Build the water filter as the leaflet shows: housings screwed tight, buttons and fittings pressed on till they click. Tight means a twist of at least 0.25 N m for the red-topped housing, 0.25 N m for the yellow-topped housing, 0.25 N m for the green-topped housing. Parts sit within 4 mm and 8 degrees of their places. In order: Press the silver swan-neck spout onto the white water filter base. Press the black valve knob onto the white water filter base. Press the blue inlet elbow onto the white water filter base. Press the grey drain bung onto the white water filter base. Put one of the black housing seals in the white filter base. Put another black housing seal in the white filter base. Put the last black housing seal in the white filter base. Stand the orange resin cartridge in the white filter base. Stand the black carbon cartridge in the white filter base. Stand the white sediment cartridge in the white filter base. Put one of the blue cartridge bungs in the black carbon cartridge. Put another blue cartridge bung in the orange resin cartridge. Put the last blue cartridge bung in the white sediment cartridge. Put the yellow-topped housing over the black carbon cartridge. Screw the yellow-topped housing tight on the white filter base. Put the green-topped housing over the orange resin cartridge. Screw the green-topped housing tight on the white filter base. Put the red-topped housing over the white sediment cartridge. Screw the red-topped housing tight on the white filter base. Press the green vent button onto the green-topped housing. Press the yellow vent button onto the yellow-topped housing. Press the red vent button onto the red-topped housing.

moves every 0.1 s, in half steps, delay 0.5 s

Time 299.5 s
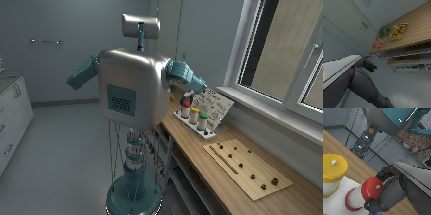C525 R565648583501600500403501477057t515511624i524584626m507582626e572590524 L387615614500600500461500408096t515512623i521394624m504394625e355598532

R499500498503606500500t504516498i499491500m500492499
R496500498503606500500t504512499i499494500m500495500
R496500498503606500500t503509499i499495500m500496500e475540456
R494500500503606500500t503508500i500496500m500497500
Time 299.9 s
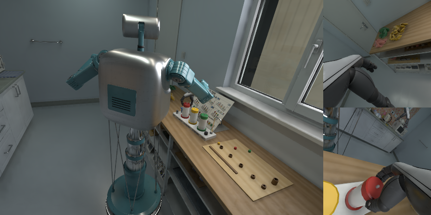C525 R566648583501600499413502549051t513514624i524581625m506579625e580600502 L387615614500600500461500408096t515512623i521394624m504394625e355598532

R494500500503608500500
R494500502503608500500t504510499
R494500502502608499500t505514499i499495500m500495499
R494500502502608499500t505516498i499494499
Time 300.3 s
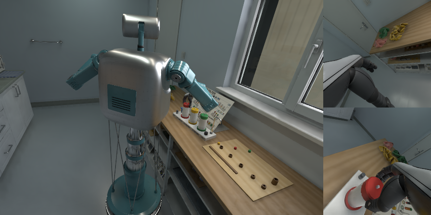C525 R566648582501600499472501596053t514513624i524581626m506579625e579605488 L388615614500600500461500408096t515512623i521394624m504394625e355598532

R495500504502608499500
R494498505502608499500t505515499
R495498507500608497500t506514499i500495500
R495498507500606497500t506513499e431480588
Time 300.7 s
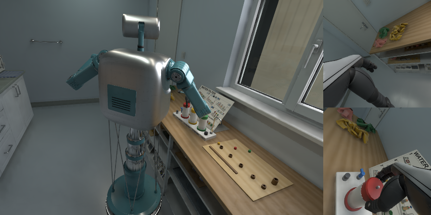C525 R566648582500600499548500588053t513511624i524581626m506579626e565616491 L388615613500600500461500408096t515512623i521394624m504394625e355598532

R498496510503606497500m501496499e422470590
R499496508503600497500e402462589
R497498508500564497500t507513499i500496499
Rt508513499e470484526
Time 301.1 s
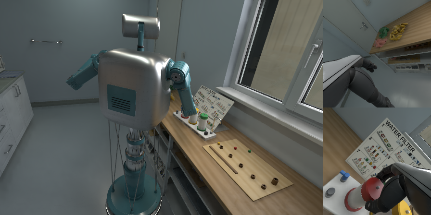C525 R566648581499600500596501527053t513512624i523581625m506579626e547619506 L387615613500600500461500408096t515512623i521394624m504394625e355598532

hold
Ri499493499m500493498
R501500502500500500500
hold
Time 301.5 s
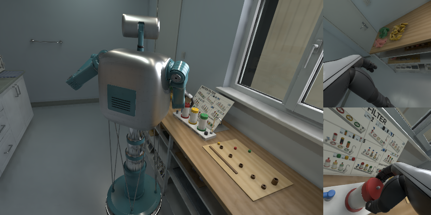C525 R565648581500600500590501456053t512512624i523581626m506580626e531613522 L387615614500600500461500408096t515512623i521394624m504394625e355598532

R500500503
hold
R500500500500500500500
hold
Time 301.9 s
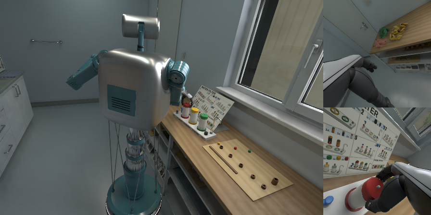C525 R565648581500600500588500452053t514513624i523582625m506580625e530613522 L387615613500600500461500408096t515512623i521394624m504394625e355598532

R501500502t502513499m500495499
hold
R500500500500500500500
hold
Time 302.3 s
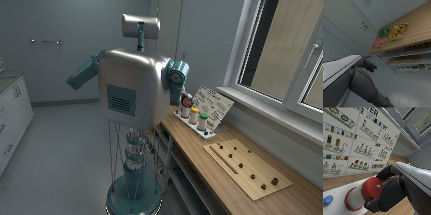C525 R565648581500600500588500452053t516513624i523581625m506579625e530613522 L387615614500600500461500408096t515512623i521394624m504394625e355598532

hold
hold
Rt500513499i500494500
R500500503t500507500i500497500m500497500
R502498509500496497500t500501500i500499500m500499500
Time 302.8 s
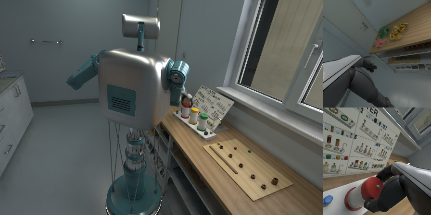C525 R565648580499600500588501452053t516512624i523581625m506579625e530614522 L387615614500600500461500408096t515512623i521394624m504394625e355598532

R503496510500494497500t500499500i500501500m500501500
R502496509500494497500t501498500i500501500m500501500
R502498506500476497500t502498500i500502500m500502500e528512481
R503498503500434500500t501497500i500503500m500502500e568528444
R503502500498400501500t500495500i500505500m501506499
R502502499498388501500t499496500i500503500e576530411
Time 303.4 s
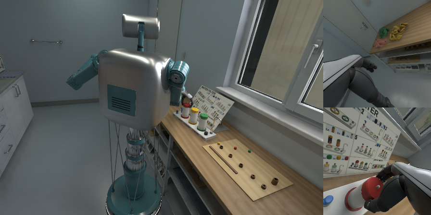C525 R565648581500600500589500454055t515511624i523582625m505580625e530613522 L387615614500600500461500408096t515512623i521394624m504394625e355598532

R500502500498388501500t499498500m501504500
R498502501498386501500i501500500
R500500503498386501500
R498500501500388500500
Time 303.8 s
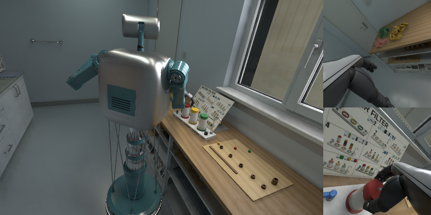C525 R566648582501600500600499494062t516508625i523586625m506584625e540618513 L387615614500600500461500408096t515512623i521394624m504394625e355598532

R500498500501410502500
R500498500501452502500
hold
hold
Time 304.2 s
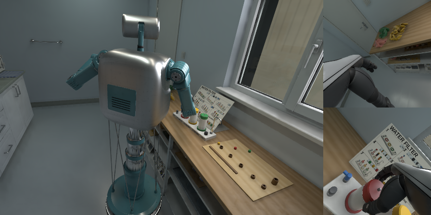C525 R566648583501600499571500570067t516506624i524587625m506588625e557619495 L387615614500600500461500408096t515512623i521394624m504394625e355598532

hold
R503500500t500505500i500494500m500495500
R503500500501504502500
R500500500500506500500i500495500m500495500
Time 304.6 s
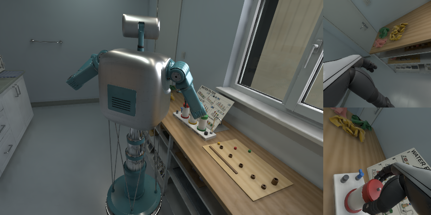C525 R565648583502600500536499593067t516506624i524587625m506588625e566616489 L387615614500600500461500408096t515512623i521394624m504394625e355598532

R500500500500506500500t499499500i500495500m500495500
R500500503500504500500i500495500m500495500
R500500503500510500500t500499500i500495500m500495500
R500500500500538500500i500495500m500495500
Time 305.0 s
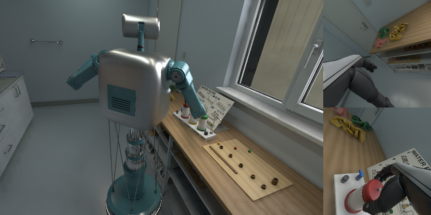C525 R566648583501600500538499593061t516507624i524583625m506585625e566616489 L387615614500600500461500408096t515512623i521394624m504394625e355598532

R500500500500560500500i499500500m500495500
R500498500500546500500i499500500m500499500
R500500500499520498500t501512500i499495500m500495499
Rt502523498i499489498m499490497
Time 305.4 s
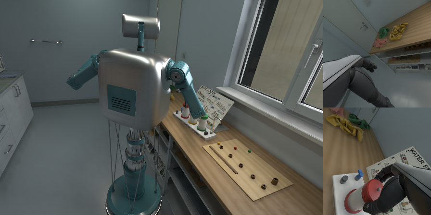C525 R566648583501600500543499590057t515506624i524578625m506579625e564617490 L387615614500600500461500408096t515512623i521394624m504394625e355598532

R500500497t502531495i499486497m499485495
hold
R502500499500502500500t501530495i499484497m500483495
R502500499500518500500
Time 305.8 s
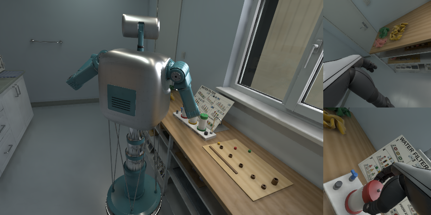C525 R566648583501600500567499574055t515507624i523576625m507577626e557619494 L387615614500600500461500408096t515512623i521394624m504394625e355598532

R502500499500534500500
R502500499500540500500
R502500499500542500500
R502500499500544500500
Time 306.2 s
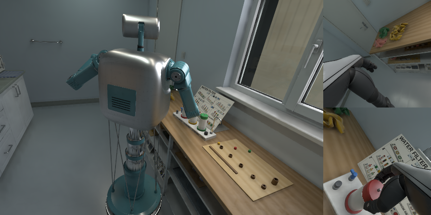C525 R566648583501600500568499573052t515509624i524575625m506577625e557620495 L387615614500600500461500408096t515512623i521394624m504394625e355598532

R500500500499542498500
R500500500499542498500
R500500500500542500500
R499500498500542500500
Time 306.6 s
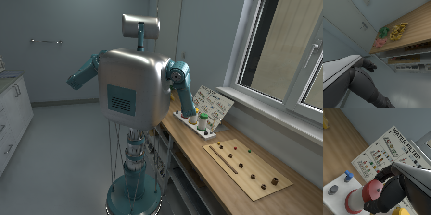C525 R566648583500600500585500552051t515509624i525575625m507577625e551621500 L387615614500600500461500408096t515512623i521394624m504394625e355598532

R499500498500542500500t503531495
R499500498500542500500
R499500498500542500500
R499500498500542500500e486484533
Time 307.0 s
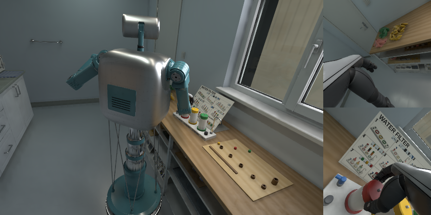C525 R566648583500600499597500523051t514509624i524575625m507577625e544620507 L387615614500600500461500408096t515512623i521394624m504394625e355598532

R499500498500538500500
R498500501500524500500e501486520
hold
Rt504530495
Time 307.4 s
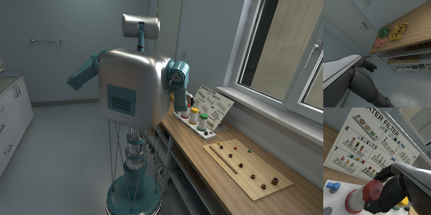C525 R566648582500600499600500491051t514509625i525575625m507577625e539618514 L387615614500600500461500408096t515512623i521394624m504394625e355598532

hold
Rt503523497i498488498m499488497
R498500501500496500500t501508500i499496500m500496500
Rt500499500i500501500m500501500
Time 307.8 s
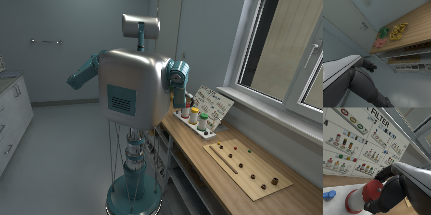C525 R566648582500600499596500473051t514509624i524575625m507577625e539615518 L387615614500600500461500408096t515512623i521394624m504394625e355598532

R498500501500494500500m500501500
R498500501500488500500t499498500i500501500m500501500
R498500501500460500500t499498500i500501500m500502500
R497502503500430500500t500495500i500507500m500507500
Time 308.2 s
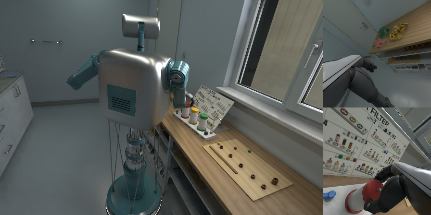C525 R566648582500600499596500474052t515509625i524576626m507577626e539615518 L387615614500600500461500408096t515512623i521394624m504394625e355598532

R498502501500416500500i500512499m500510499
R497500500501414502500t501499500i500509500m500507500
R497500500500414503500t501502500i500504500m500502500e563506433
R499502498498414501500
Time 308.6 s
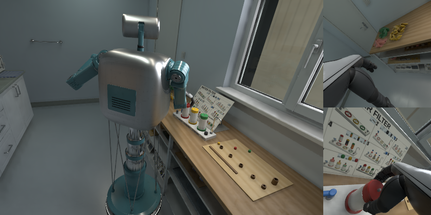C525 R566648582500600499599499487057t514507625i524578626m507580626e540617515 L387615614500600500461500408096t515512623i521394624m504394625e355598532

R500502497500412500500
R499500498501418502500t500501500
R500500497500450503500
R502498499500482503500
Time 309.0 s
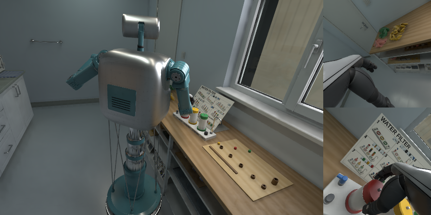C525 R565648583501600499588500548069t515504625i524588626m507588626e551620501 L387615614500600500461500408096t515512623i521394624m504394625e355598532

hold
R501500502501500502500
hold
hold
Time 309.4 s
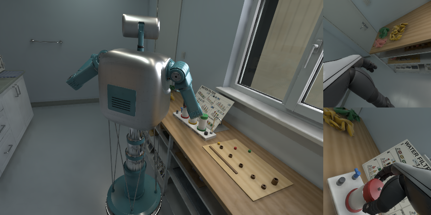C525 R565648582501600499550500586067t515506625i524588626m507588626e563617491 L387615614500600500461500408096t515512623i521394624m504394625e355598532

R500500500500502500500t500502500i499498500m500497500
R500500500500504500500t500504500i499496500m500495500
R498500501500506500500t500504500i500496500m500495500
R500500500500506500500t500504500i500496500m500495500
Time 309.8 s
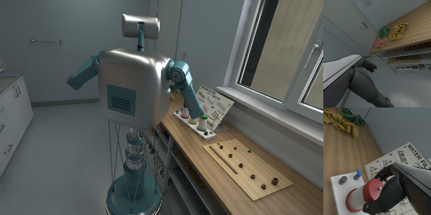C525 R565648582500600500549500587067t515506625i524588626m507588626e563617491 L387615614500600500461500408096t515512623i521394624m504394625e355598532

R500500500500504500500t500504500i500496500m500494500
R500500500500506500500t500499500i500495500m500494500
R500500500500520500500i500495500m500499500
R500500500500534500500i500495500
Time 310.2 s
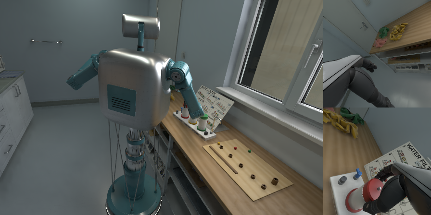C525 R565648582500600500551500586061t515508625i524585626m507583626e563618491 L387615614500600500461500408096t515512623i521394624m504394625e355598532

R500500500500540500500t500501500i500499500m499498499
R500500500499540498500t501512499i499495499m499492498
R502500499499540498500t501523497i499490498m499487496
R499500498500540500500t502530495i499486498m499484496e475502526
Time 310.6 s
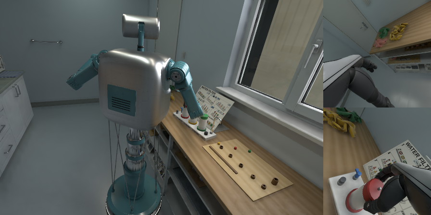C525 R565648582500600500558500582057t515508625i524580626m507580626e561618492 L387615614500600500461500408096t515512623i521394624m504394625e355598532

R499498498500540500500
R499498498500540500500t502529494i498485497m500482495
R500498500500542500500i498484497
R499498498499542498500
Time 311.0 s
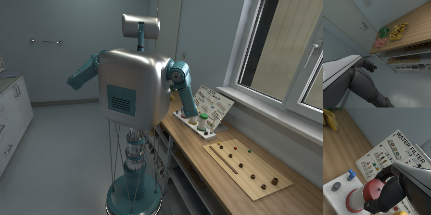C525 R565648582500600499579500561053t515511624i524578625m506579625e554620497 L387615614500600500461500408096t515512623i521394624m504394625e355598532

R499498498499540498500
R499498498500540500500
R497498497500542500500t507529494i497486497
R499498496500542500500
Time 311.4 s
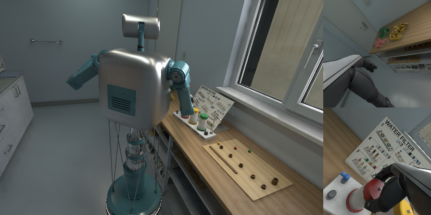C525 R565648582499600500594501535052t514512624i524577625m507579625e548620503 L387615614500600500461500408096t515512623i521394624m504394625e355598532

R499498496500532500500t511529495m498480495
R497498497500522500500
R499498498500498500500t515529495m497480495
hold
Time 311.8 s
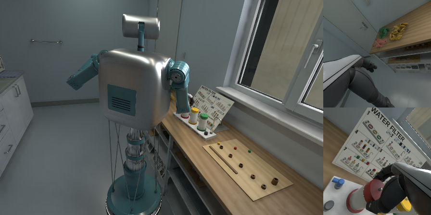C525 R565648583500600500600500507051t509512624i525577625m508580625e542619510 L388615614500600500461500408096t515512623i521394624m504394625e355598532

Rt516530495
hold
Rt516530494
Rt513525496i497489498m499484496
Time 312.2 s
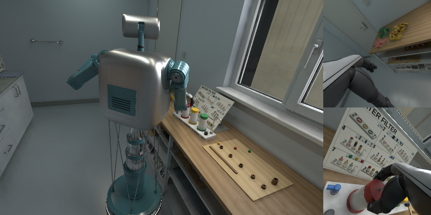C525 R566648583500600500600500496051t508512624i525576625m508580626e540618512 L388615614500600500461500408096t515512623i521394624m504394625e355598532

Rt505509500i499496500m499494499
Rt499500500i500501500m500501500
R499500498500502500500t500499500i500501500m500501500
Rt500498500i500502500m500501500
Rt501498500i500502500m500502500
Rt501495500i499506500m500504500
Rt503493500i499511500m500509500
